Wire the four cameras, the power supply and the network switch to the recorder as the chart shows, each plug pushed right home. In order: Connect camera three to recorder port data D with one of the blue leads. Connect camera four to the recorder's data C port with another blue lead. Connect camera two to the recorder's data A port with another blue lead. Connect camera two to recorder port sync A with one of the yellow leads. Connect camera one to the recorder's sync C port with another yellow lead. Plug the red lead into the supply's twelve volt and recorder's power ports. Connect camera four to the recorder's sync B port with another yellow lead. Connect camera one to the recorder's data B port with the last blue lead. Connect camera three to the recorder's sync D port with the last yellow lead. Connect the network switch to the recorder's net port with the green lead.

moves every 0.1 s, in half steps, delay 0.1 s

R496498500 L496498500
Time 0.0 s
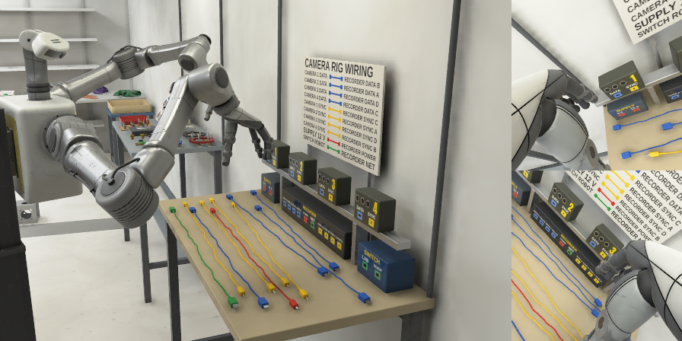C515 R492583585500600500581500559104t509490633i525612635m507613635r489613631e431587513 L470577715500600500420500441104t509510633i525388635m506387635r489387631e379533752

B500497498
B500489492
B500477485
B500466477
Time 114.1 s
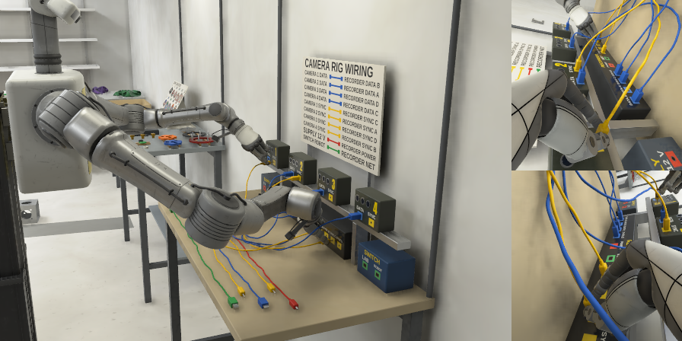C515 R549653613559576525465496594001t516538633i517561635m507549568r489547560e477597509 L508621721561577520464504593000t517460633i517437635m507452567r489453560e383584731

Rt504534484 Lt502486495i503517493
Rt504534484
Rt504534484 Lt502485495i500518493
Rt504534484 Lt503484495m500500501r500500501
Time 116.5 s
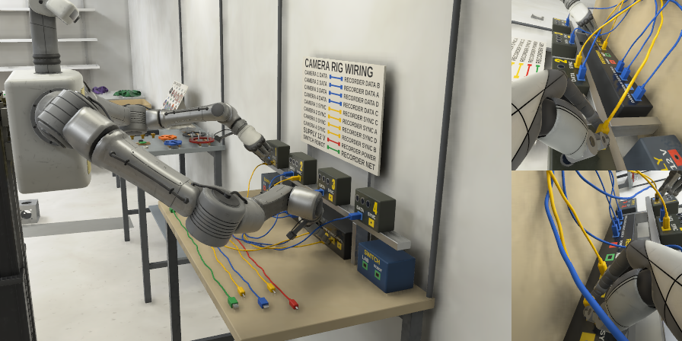C515 R550653613559576525465496594001t517538633i518561635m507549568r489547560e478596511 L510621721560577522462503593000t517460634i517437635m507451567r489453560e386584730

R523502507t504534484 L517502506t505466483
R519502505t504534484 L516502508t505466483
Rt504534484 Lt505466483
Rt504534484 L511502504t505466483
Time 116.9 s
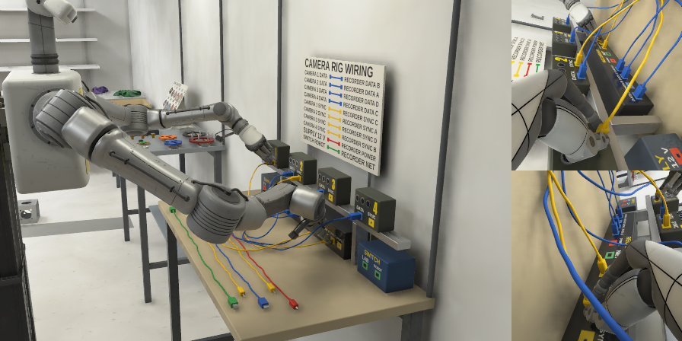C515 R552653614559577525465496594001t517538633i518561635m507549568r489547560e479595512 L511621722560577521463504593000t517460634i517437635m507451567r489453560e388584729

Rt504534484 Lt505466483
Rt504534484 Lt505466483
Rt504534484 Lt505466483
R512502502t504534484 L507502503t505466483
R508500501t504534484 L504500501t505466484
R503500499t504534484 L500500500t505466483
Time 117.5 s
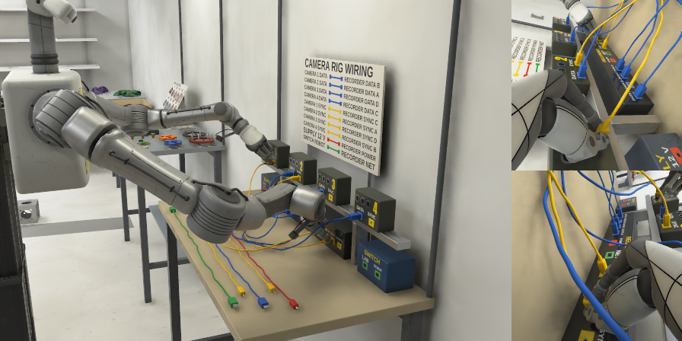C515 R552653614559577525465496594001t517538633i518561635m507549568r489547560e479596512 L511621722560577522463503593000t517460634i517437635m507451567r489453560e388584729

R495498496t504534484 L496500499t505466483
R493498495t504534484 L493498497t505466483
R491498495t504534484 L491498496t505466483
Rt504534484 Lt505466483
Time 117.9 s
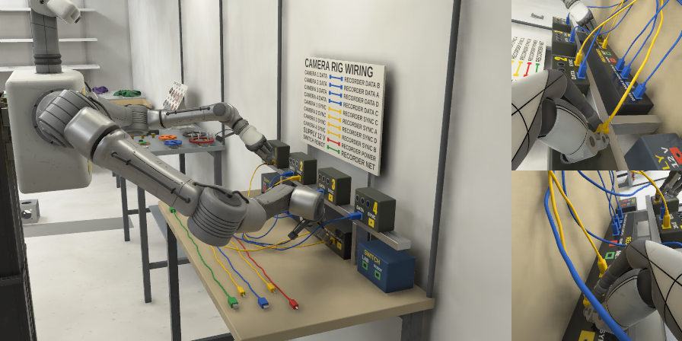C515 R551653614560576525465496594001t517538633i517561635m507549568r489547560e478596510 L511621722561577522462503593000t517460634i517437635m507451567r489453560e386584730

Rt504534484 Lt505466483
Rt504534484 Lt505466483
Rt504534484 Lt505466483
Rt504534484 L494498498t505466483
R498498499t504534484 L498498499t505466483
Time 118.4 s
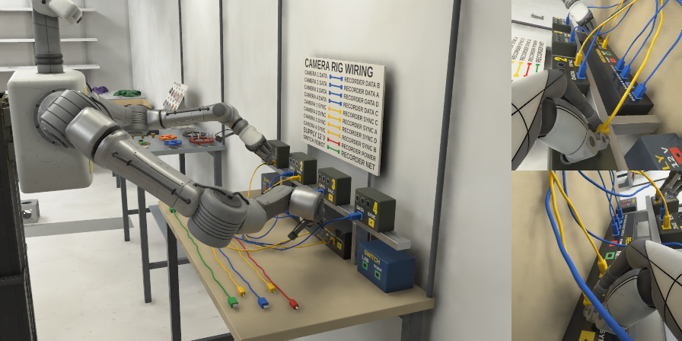C515 R551653613560576526465496594001t517538633i517561635m507549568r489547560e478596510 L511621722561576522463503593000t517460634i517437635m507451567r489453560e386584730

R502500501t503525490i505475488 L502498501t503475489i505526488
Rt500507498i501492498 Lt501493498i501508498
Rt500499500i500501500 L502500501t500501500i500499500
hold
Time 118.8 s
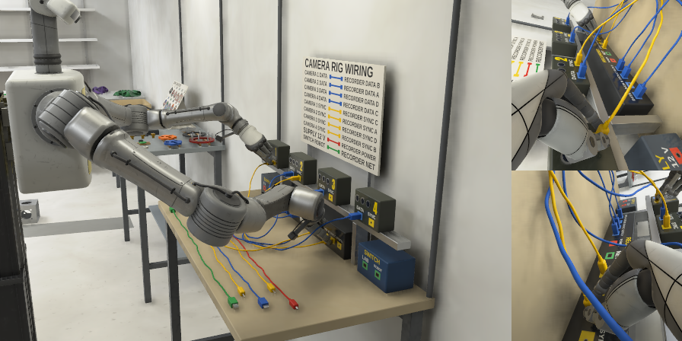C515 R551653613560576526465496594003t516536634i517562636m507549568r489547560e478596511 L511621722561577522462503593002t517462634i517436636m507451567r489453560e387584730

hold
Rt500499500i500500499 L501498498t500501500i500500499
Rt500497500i500503500 Lt500503500i500498500
Rt499496500i499506500m500500502r500498504 Lt499506500i499495500m500500502r500502504
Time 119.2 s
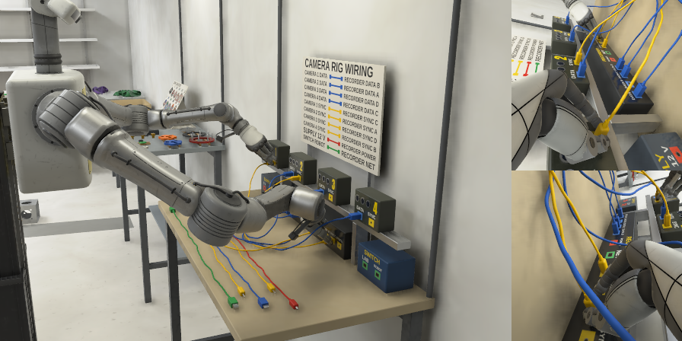C515 R552653614560576525465496594006t516534634i517564635m507549568r489547560e478596511 L512621722560577522462503593005t516463634i517434635m507451567r489453560e387584729

Ri499506500m500498507r500499505 Li499495500m500502507r500501505
Ri499503500m500499505r500499506 Li499498500m500504507r500501506
R496496499t500500501m500499507r500499506 Lt500501500m499501505r500501506
R491488496500502500500m500500506r500499505 L490494494500498500500m499499504r500501505
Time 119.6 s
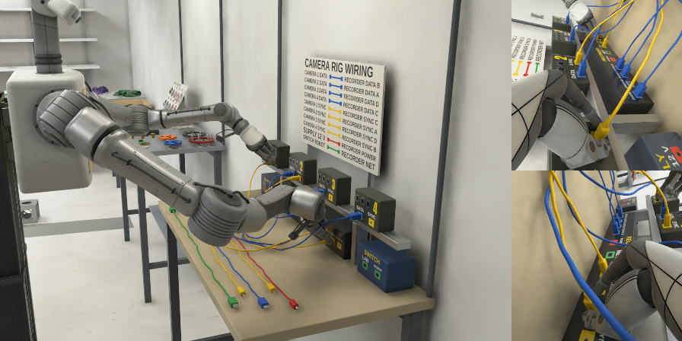C515 R552653614560576525465496594011t515531634i516570635m507547574r489545567e478596511 L512621722560577522462503593010t515468634i516430636m507454574r489455567e387584730

R479478492498506499500r500499504 L480492490502494501500m500499505r500501504
R464462488498512499500r500499502 L463486484502488501500i500501500m500500505r500501502
R450446485498518499500m499500502 L450480479502482501500m500500502
R437432480496522499500 L439474474502478501500m500500501
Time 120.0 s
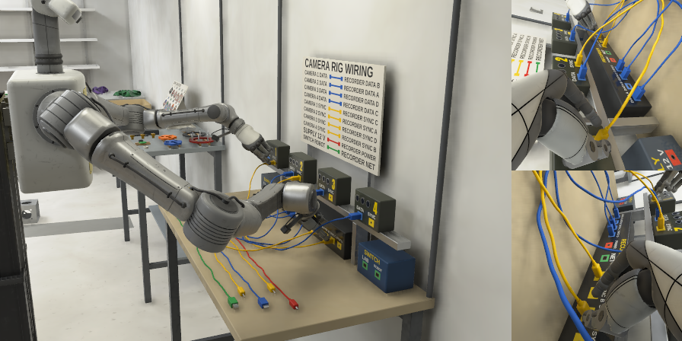C515 R545646612561576520473497596010t515532635i516569635m507547579r489544571e474599505 L505619720558577528455502589010t515468634i516430636m507453579r489456571e379584732

R434428477496526499500 L434476470502476501500
R441434469498528499500 L437482469502474501500
R451448460498530499500 L445490470500472500500
R464466448498532499500 L457502473501470498500
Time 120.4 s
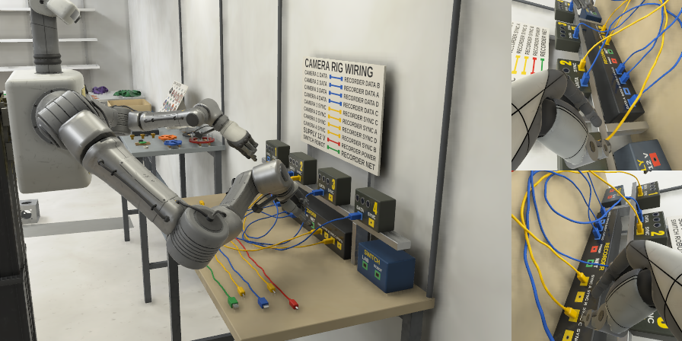C515 R533632604564576506492499600010t515532635i516569635m506547580r489543571e467605499 L492615714551577538439501579010t515468634i516430636m507453580r489457571e368587733

R476484439500534500500 L463514473500466496500
R486496430500536500500 L470520473498464493500
R492502426501538498500 L473524475498464493500
R493504424501538498500 L476526474498464493500
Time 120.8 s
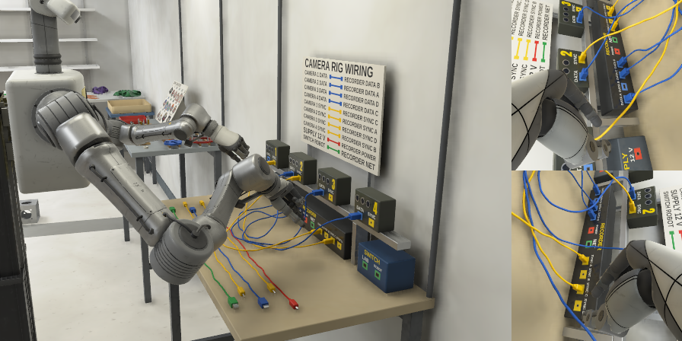C515 R530630592564576492514499599010t515532635i516569635m506547580r489543571e461609495 L486618710545576548424505564010t515468634i516430636m507453580r489457571e364597729

R493506424501538498500 L476526474498462493500
R495506423500538500500 L475526475498462493500
R495508423500538500500 L473526475498462493500
R495506425501538498500 L473528475498464493500
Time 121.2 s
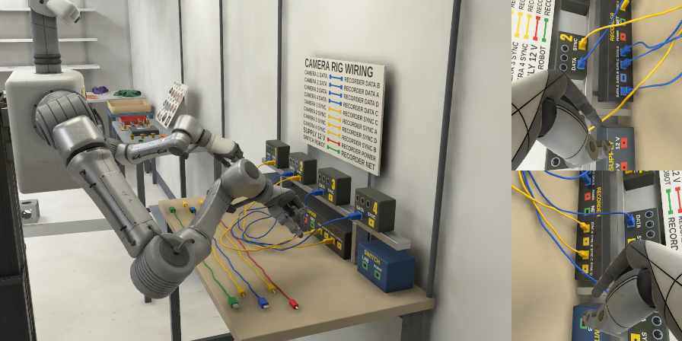C515 R529631576560576477539497592010t515532635i516569635m506547580r489543571e453615490 L480623705535575556410510542010t515468634i516430636m507453580r489457571e364613718

R495506425501538498500 L475528475498464493500
R495506423500538500500 L475528475500462496500
R495506423500538500500 L475528475500462496500
R495508425500538500500 L474530477500462496500
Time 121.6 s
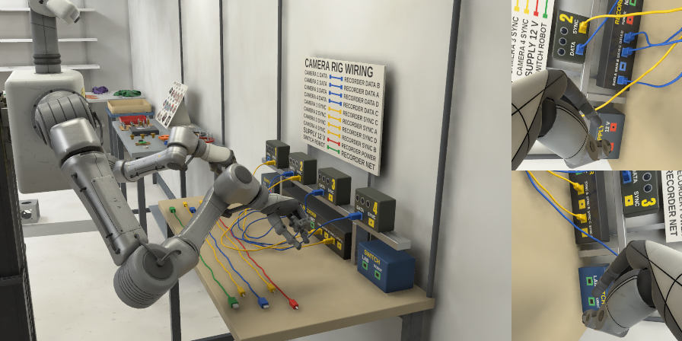C515 R528633557551577461565495576010t515532635i516569635m506547580r489543571e443620486 L474629700521575563402517513010t515468634i516430636m507453580r489457571e364629700

R493512431498536499500 L476532480499464497500
R492520437497536501500 L474536484497466501500
R490530447497536501500i501500500 L474542490497466507500
R486544458497534503500 L473550498498468516500
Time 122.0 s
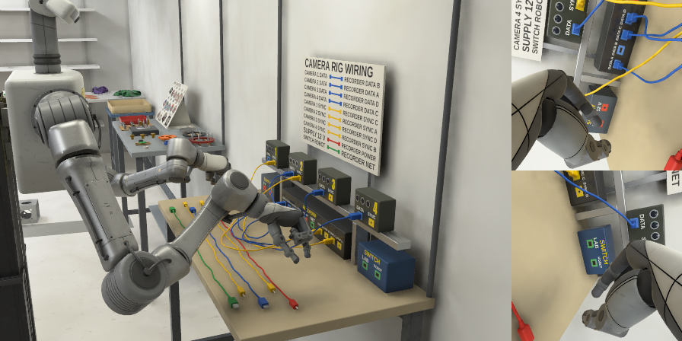C515 R526636545541577451580495559010t515532635i516569635m506547580r489543571e439622486 L469635697508576565402518491010t515468634i516430636m507453580r489457571e365634691

R484552468496530505500 L473556503497470520500
R483552476496526505500i499500500 L476554506497474520500
R486544482497522503500 L479546505497478518500
R488532487497516503500 L484532502497484514500
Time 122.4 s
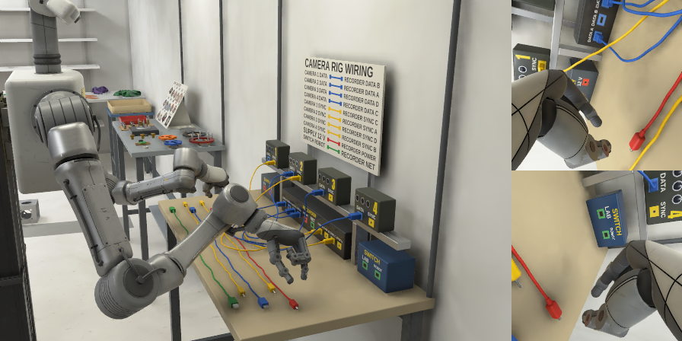C515 R523646538528577442591498542010t515532635i517570635m506547580r489543571e434627490 L463646698485577562404505471010t515468634i516430636m507453580r489457571e368638683

R492520493497510501500 L490518503499490508500
R494508498 L495508502499496504500
hold
hold
